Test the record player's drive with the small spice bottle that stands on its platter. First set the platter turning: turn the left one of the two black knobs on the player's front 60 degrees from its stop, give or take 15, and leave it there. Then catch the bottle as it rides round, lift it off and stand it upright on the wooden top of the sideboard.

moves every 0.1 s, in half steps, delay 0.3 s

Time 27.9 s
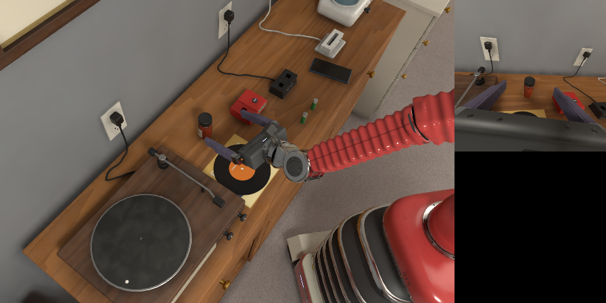C559 R508720401437542565572500570128

done
